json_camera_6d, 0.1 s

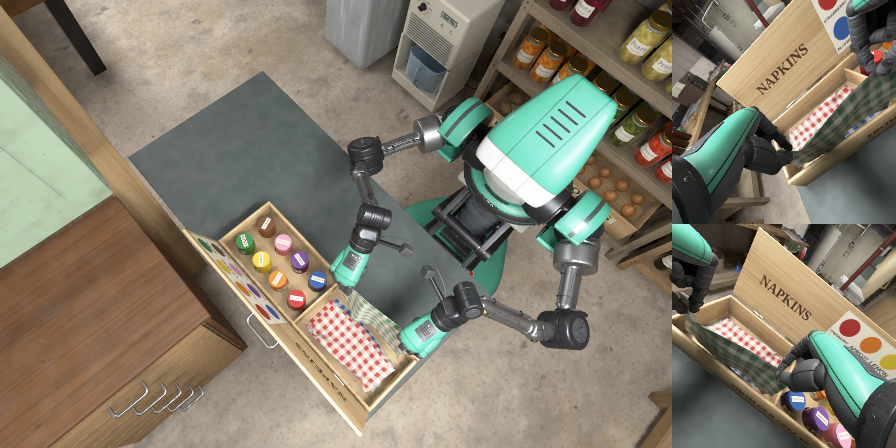R 41 162 1109, 1 50 86, -58 71 -41, 0, tips 15 43 125, 16 57 125, 7 45 62, -10 43 56, -22 42 51. L 168 285 1071, -12 42 90, 80 -50 33, 0, tips 12 -36 124, 18 -48 125, 6 -45 63, -10 -43 56, -22 -42 51. Base. Camera 1264, 5 -37 -93
{"right": {"position": [0.041, 0.162, 1.109], "rotation": [0.816, 0.497, -0.296, -0.578, 0.707, -0.407], "gripper": 0.000, "thumb": [0.015, 0.043, 0.125], "index": [0.016, 0.057, 0.125], "middle": [0.007, 0.045, 0.062], "ring": [-0.010, 0.043, 0.056], "little": [-0.022, 0.042, 0.051]}, "left": {"position": [0.168, 0.285, 1.071], "rotation": [-0.588, -0.761, 0.274, 0.800, -0.498, 0.334], "gripper": 0.000, "thumb": [0.012, -0.036, 0.124], "index": [0.018, -0.048, 0.125], "middle": [0.006, -0.045, 0.063], "ring": [-0.010, -0.043, 0.056], "little": [-0.022, -0.042, 0.051]}, "base": [0.000, 0.000, 0.000]}

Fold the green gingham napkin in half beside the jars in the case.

{"right": {"position": [0.039, 0.168, 1.124], "rotation": [0.816, 0.497, -0.296, -0.579, 0.707, -0.406], "gripper": 0.000, "thumb": [0.016, 0.053, 0.120], "index": [0.017, 0.048, 0.122], "middle": [0.007, 0.045, 0.062], "ring": [-0.010, 0.044, 0.056], "little": [-0.021, 0.042, 0.051]}, "left": {"position": [0.166, 0.292, 1.086], "rotation": [-0.587, -0.761, 0.275, 0.801, -0.498, 0.333], "gripper": 0.000, "thumb": [0.016, -0.047, 0.121], "index": [0.019, -0.037, 0.119], "middle": [0.006, -0.045, 0.063], "ring": [-0.011, -0.043, 0.056], "little": [-0.022, -0.042, 0.051]}, "base": [0.000, 0.000, 0.000]}
